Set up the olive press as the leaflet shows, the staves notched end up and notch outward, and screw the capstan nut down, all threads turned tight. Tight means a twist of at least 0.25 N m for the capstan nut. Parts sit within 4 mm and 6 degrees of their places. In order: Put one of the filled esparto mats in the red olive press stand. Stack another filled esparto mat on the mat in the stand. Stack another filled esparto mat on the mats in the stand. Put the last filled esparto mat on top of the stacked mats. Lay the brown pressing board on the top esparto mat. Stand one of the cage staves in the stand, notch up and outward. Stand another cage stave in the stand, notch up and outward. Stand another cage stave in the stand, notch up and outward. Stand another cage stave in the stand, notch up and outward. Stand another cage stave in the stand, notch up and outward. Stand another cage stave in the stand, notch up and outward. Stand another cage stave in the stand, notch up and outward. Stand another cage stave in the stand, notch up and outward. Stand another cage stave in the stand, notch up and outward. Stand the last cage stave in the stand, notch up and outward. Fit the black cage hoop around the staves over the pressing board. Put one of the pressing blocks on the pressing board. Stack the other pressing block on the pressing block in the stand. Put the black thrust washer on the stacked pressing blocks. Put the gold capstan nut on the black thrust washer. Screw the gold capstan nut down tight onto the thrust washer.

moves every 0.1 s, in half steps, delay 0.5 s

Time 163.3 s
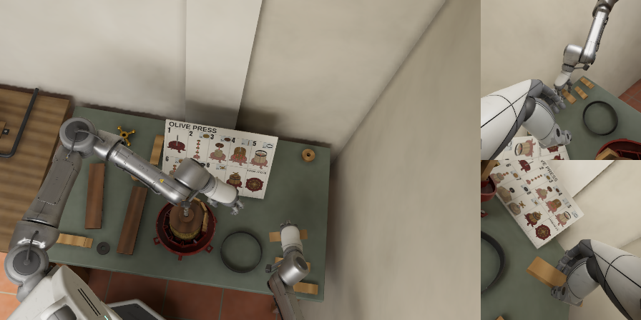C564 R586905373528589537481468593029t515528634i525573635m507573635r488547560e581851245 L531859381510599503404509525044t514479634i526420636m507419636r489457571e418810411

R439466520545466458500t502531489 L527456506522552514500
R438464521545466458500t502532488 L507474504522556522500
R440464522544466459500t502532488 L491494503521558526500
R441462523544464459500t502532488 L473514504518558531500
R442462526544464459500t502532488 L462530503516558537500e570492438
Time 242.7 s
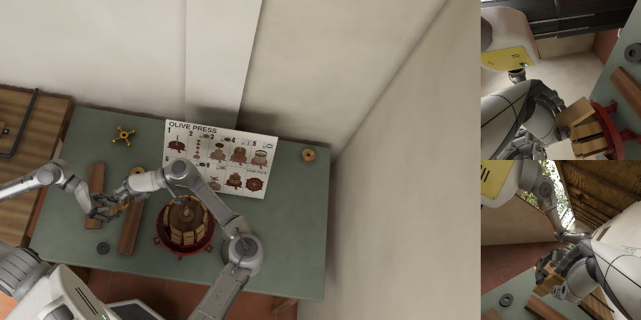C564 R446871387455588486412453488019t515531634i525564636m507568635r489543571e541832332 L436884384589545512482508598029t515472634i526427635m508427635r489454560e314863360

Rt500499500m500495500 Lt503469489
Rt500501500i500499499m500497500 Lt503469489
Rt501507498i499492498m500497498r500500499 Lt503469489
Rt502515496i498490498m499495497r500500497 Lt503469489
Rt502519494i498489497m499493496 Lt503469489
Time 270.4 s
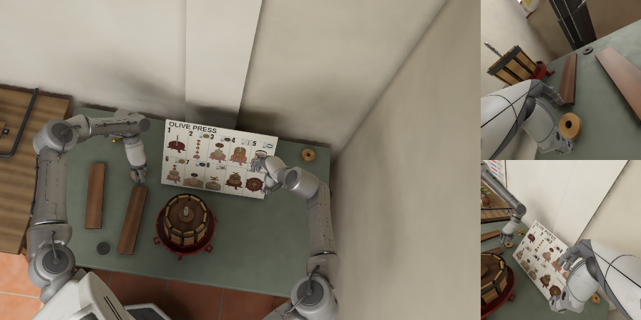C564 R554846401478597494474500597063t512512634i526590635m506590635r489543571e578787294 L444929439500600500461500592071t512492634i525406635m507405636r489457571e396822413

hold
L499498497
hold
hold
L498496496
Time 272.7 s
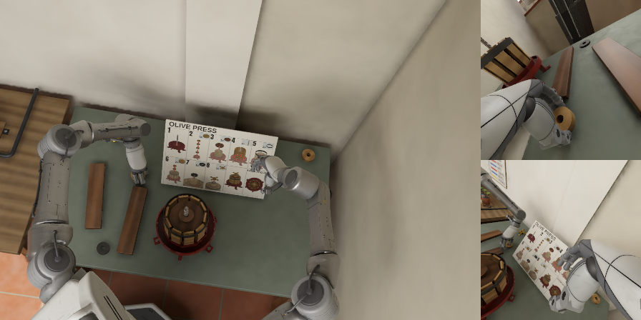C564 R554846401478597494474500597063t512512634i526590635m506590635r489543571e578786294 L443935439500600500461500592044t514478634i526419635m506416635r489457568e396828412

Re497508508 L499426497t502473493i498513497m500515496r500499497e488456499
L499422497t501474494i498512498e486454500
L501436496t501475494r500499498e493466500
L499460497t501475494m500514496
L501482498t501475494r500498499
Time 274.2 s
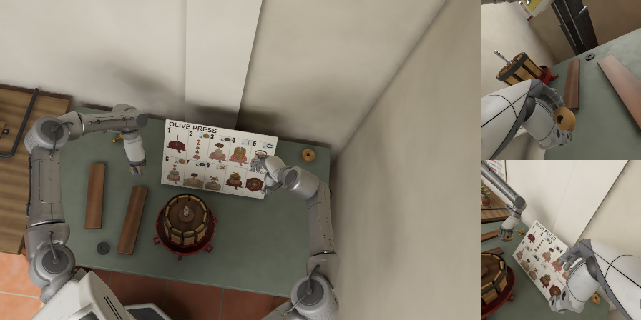C564 R554846401479597494473500596063t512512634i526590635m506590635r489543571e579787296 L443917439500600500460500592044t514479634i526420635m506417635r489453560e389815411

Lt501473493 B538465573
Lt501474493i498512497 B538464575
Lt500474494 B537465573
Lt500474494 B535467568
Lt500473493 B531470561
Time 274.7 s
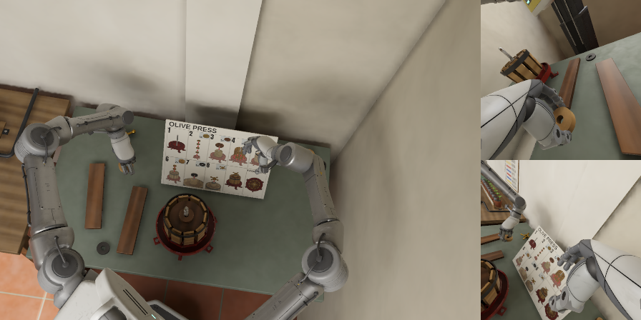C564 R545847423480597490456500590063t512512634i526590635m506590635r489543571e590787327 L430917439500600500444500583044t514479634i526420635m506417636r489453560e381815401

Lt500473493 B526475551
L501496496t500473493 B520481538
Lt500473493 B512488524
Lt500472493 B505495511
Lt500472493
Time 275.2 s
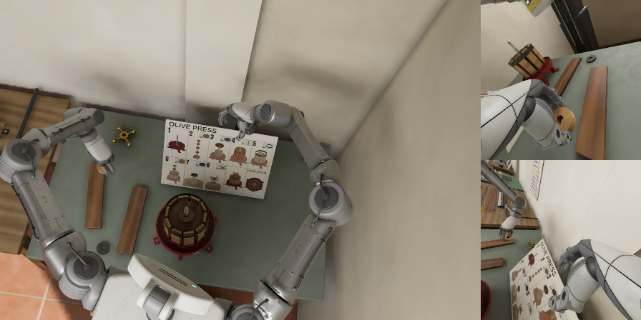C564 R526847451483597485434500575063t512512634i526590635m506590635r489543571e594787369 L410917436500600500424500565045t514480634i526420635m506417635r489453560e373815387

Lt500472493
Lt500473493i498513498
Lt500473493
Lt500473493
Lt500473493
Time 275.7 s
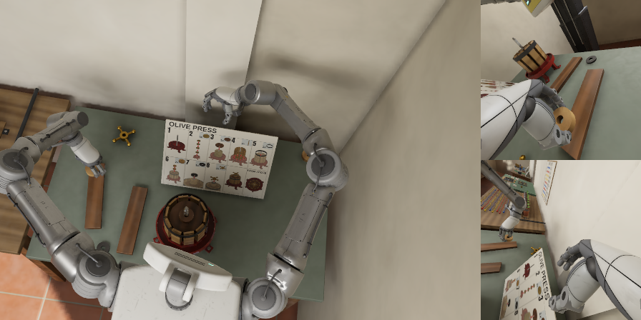C564 R517846460485597483427500568063t512512634i526590635m506590635r489543571e593786382 L403917433500600500418500557044t514480634i526420635m506417635r489453560e371815382

Lt500473493
Lt500473493i499512497
Lt500474493
L505496496t499474493m501514496
L521486490500506500500t499474494
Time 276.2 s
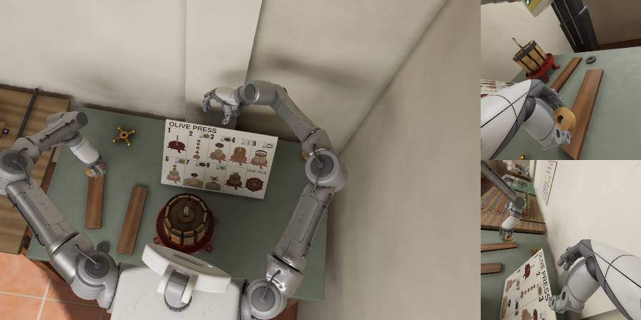C564 R517847460485597483427500568063t512512634i526590635m506590635r489543571e593787382 L403917433500600500418500558044t514480634i525420635m506417635r489453560e372815382

L539470480500512500500t500473493m500515496
L564454468500520500500t500473493
L581444460500524500500t500473493e515460510
L590438459500526500500t500473493
L591438457500528500500t500473493
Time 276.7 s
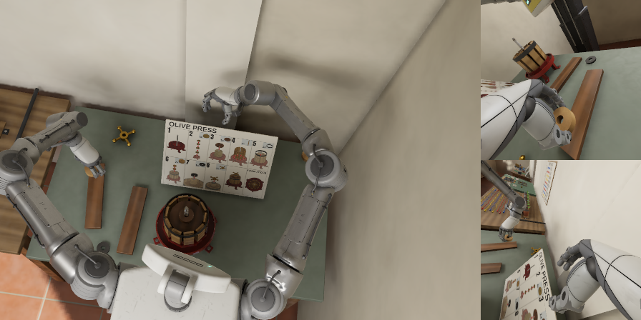C564 R516846460485597483427500568063t512512634i526590635m506590635r489543571e593787382 L403916433500600500418500558044t514480634i526421635m507417635r489453560e371814382

L588438458498528499500t500473493
L588438458497528501500t500473493e533470522
L588440458497528501500t500473493e542470528
L591440457498528499500t500473493e543470526
L591438457498526499500t500473493e544474527
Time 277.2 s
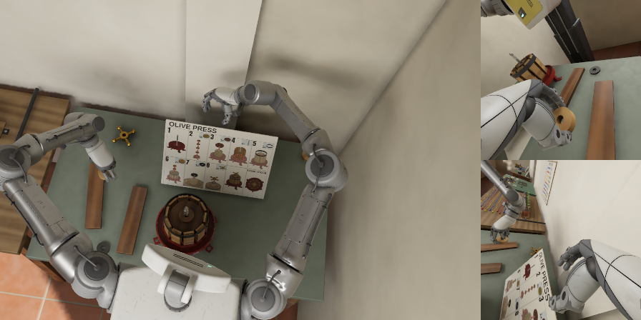C564 R517846460485597483427500568063t512512634i526590635m506590635r489543571e593787382 L425902423500600501434499575044t514480634i526421635m507417635r489453560e373804382

L588438458498526499500t500473493e551472529
L588440458498528499500t500473493e557472530
L588440458500528500500t500473493e559476530
L588440458500526500500t500473493e567474530
L588442458498526499500t500473493e571474528
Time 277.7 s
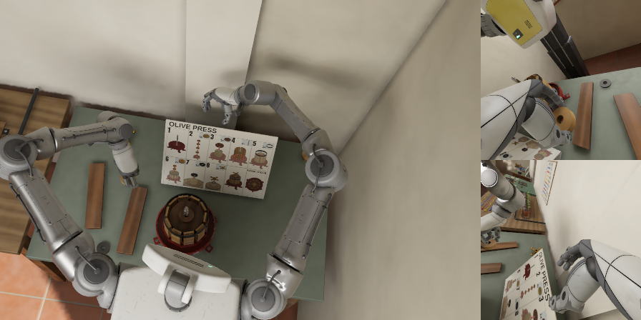C564 R517846460485597483427500568063t512512634i526590635m506590635r489543571e593787382 L448886413500600501455499589044t514480634i526421635m507417635r489453560e382795387

L587448452498524499500t500473493e574474525
L584458445498520499500t500473493
L581476436498512499500t500473493
L574494429500506500500t500473493e563492518
L559502436t500473493i497512497e553494514
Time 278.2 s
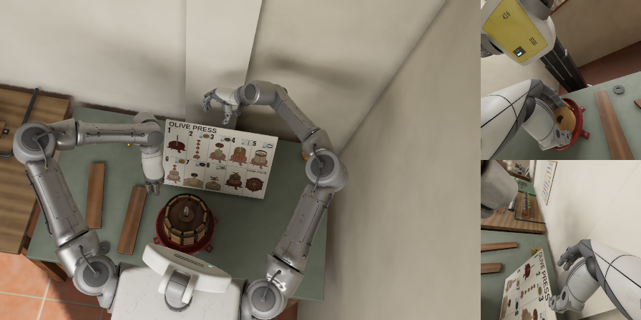C564 R517846460485597483427500568063t512512634i526590635m506590635r489543571e593787382 L469872403500600501477499597044t514480634i526421635m507417635r489453560e398786394

L541504448t500473493e537500510
L522502471t500473493e517504507
Lt500473493e505506503
Lt500472493i498513498
L497500498499500497500t500472493
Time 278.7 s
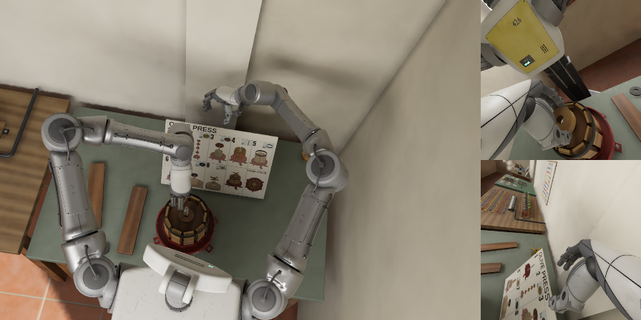C564 R517846460485597483427500568063t512512634i526590635m506590635r489543571e593787382 L491865387499600501490499600044t514480634i526421635m507417635r489453560e416781399

Lt500472493
Lt500472493
L498506499t500473493
L498514499499500497500t500473493
L498520499t500473493i498512497m500514496
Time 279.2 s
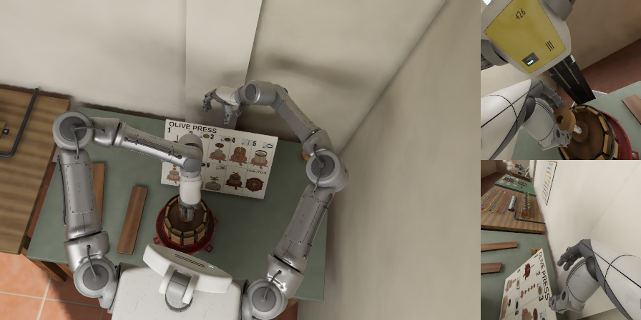C564 R517846460485597483427500568063t512512634i526590635m506590635r489543571e593787382 L495865382500600500490500599045t514480634i525420635m507417635r489453560e418781399

L497524498t500474493
L498538496t500474493e511522509
L499550497t500473493e516528513
L501560498t500472493i498513497m500515496e516536515
L499562497t500472493
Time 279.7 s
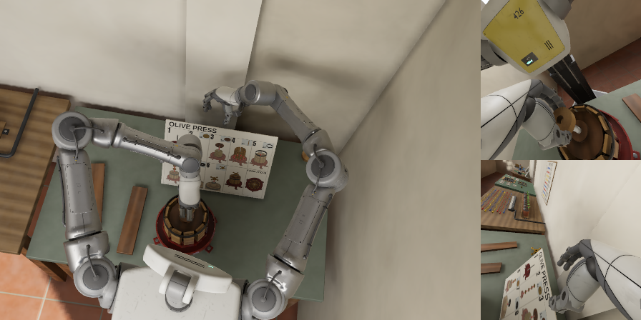C564 R517846460485597483427500568063t512512634i526590635m506590635r489543571e593787382 L495868382501600500490500599045t514480634i525420635m507417635r489453560e417783400

L499544497t500472493
L499522497t500472493
L499506497t500472493
Lt500472493
Lt500472493
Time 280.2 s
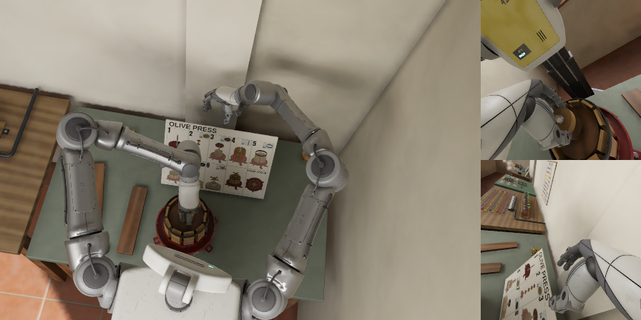C564 R517846460485597483427500568063t512512634i526590635m506590635r489543571e593786382 L495881382501600500490501599044t514480634i525420635m507417635r489453560e420791403

Lt500472493
Lt500472493
Lt500472493
L497498498t499472493
L497500498t499472493
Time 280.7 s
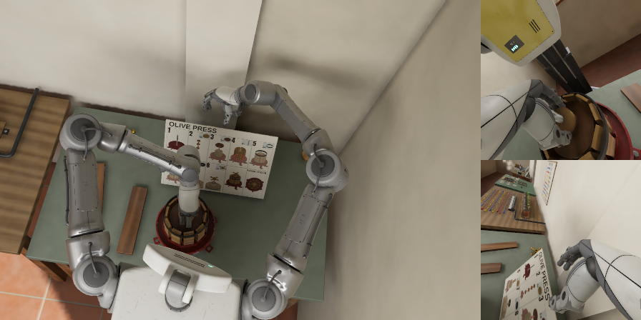C564 R517846460485597483427500568063t512512634i526590635m506590635r489543571e593786382 L495885382502600500490500599044t514480634i525420635m507417635r489453560e420793404

Lt499472493
Lt499472493
Lt499472493
Lt499472493
R509500497500502500500t499497500i500503500m500503500 Lt499486497i499506499m500508498
R531504497501506498500t499496500i500504500m500505500 Lt500499500i500501500m500501500
R558510495501510498500 Lt500501500i500499500m500499500
R584514496502514497500
R600518497501516496500 Lt500500499i500499500m500499500
R606520496501516496500 Lt500501500i500499500m500499500
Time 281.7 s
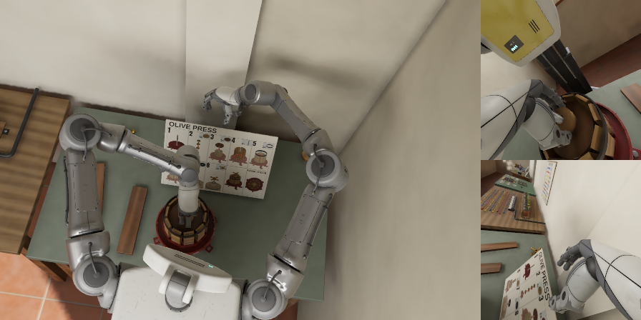C564 R517846460485597483427500568063t512511634i526590635m506590635r489543571e594786382 L494885382502600500490500599044t514480634i525420635m507417635r489453560e420793404

R605522497501516496500 L499486497t499504500i500495500m500495500
R602524498501518496500 L498464496t499508500i500491500m500492500r500502505
R598524498502518494500 L497436498t498509500i500489500m500490500e492464487
R598528498502518494500 L498408499t499507500i500491500r500501506e489448481
R597534499502520494500 L483412511499488502500m500497499r500501506e468456476
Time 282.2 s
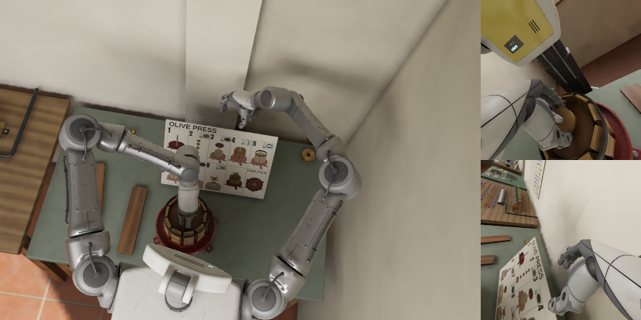C564 R537850460485598486435501576071t512508634i526594635m507595635r489543571e606786374 L495885382502600500490500599049t513482633i526419635m507415636r489453560e420793404

R595538501503520495500 L457440532493466503500r500501505e434478473
R592542503503520495500 L432470551491446503500m500501500r500501504e407496467
R588548505502522494500 L417486560489436502500r500501502e397506460
R585552506502522494500 L413494562489432502500e401506454
R583556505502522494500 L415496563491432503500e411506450
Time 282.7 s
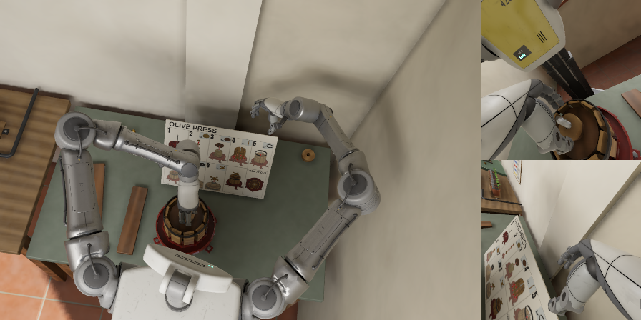C564 R565858460487599489449503586071t512508634i526594635m507595635r489543571e618789366 L494870383502600500489500599070t512492634i526406635m507405636r489455566e415782399

R582562504503524492500 L416498562489432505500e421506450
R577566508503524492500 L415504563489432505500
R570572510504524493500 L415512563491432503500e430528454
R563578513504524493500 L415520563491432503500e436530455
R554584512503524492500 L415524563491432503500
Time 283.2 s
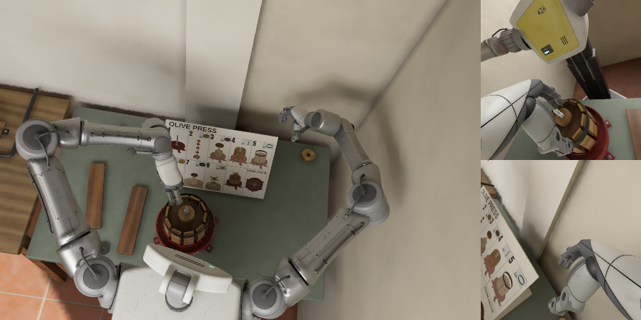C564 R589871462490599493467503594071t512508634i526594635m507595635r489543571e624796361 L475864397502600492440507579071t511493634i526405635m507405635r489457571e389782387

R549588513503524492500 L416530562491432503500
R543590514504524493500 L416534562492432504500
R541594515504524493500 L417536560492434504500e478508476
R532592514503522495500 L417538560492434504500e485504483
R521586509503516495500 L418538563492432504500e484514485
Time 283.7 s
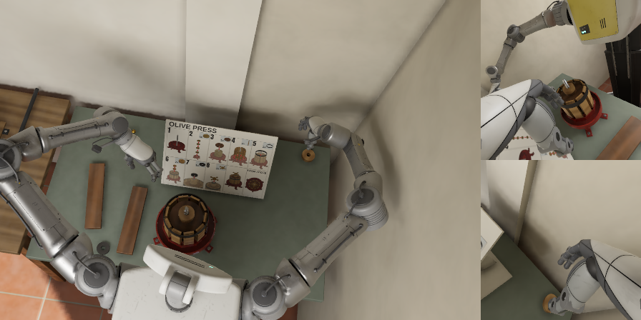C564 R611893465495600497491502600071t512508634i526594635m507595635r489543571e625806364 L451868416507598483403510520071t511493634i526405635m507406635r489457571e370787373

R508562506 L419538561492432504500e484518487
R500528500 L417538560492432504500e493512496
R497502498501502498500 L427532552493440503500e502502504
L445522540496454502500
L468514527498472503500
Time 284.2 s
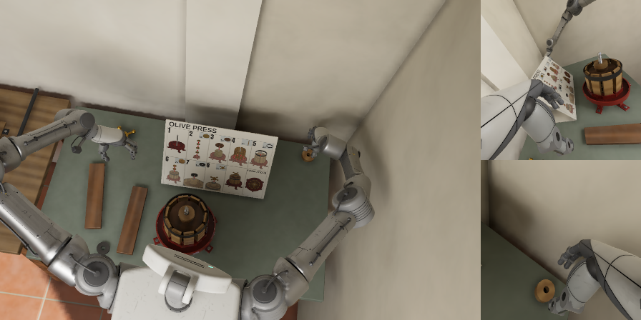C564 R621916469498600499510501600071t512508634i526594635m507595635r489543571e619822370 L431877431515597481407507464071t511493634i526405635m507406635r489457571e363790365

L489506512501488503500
hold
hold
hold
hold
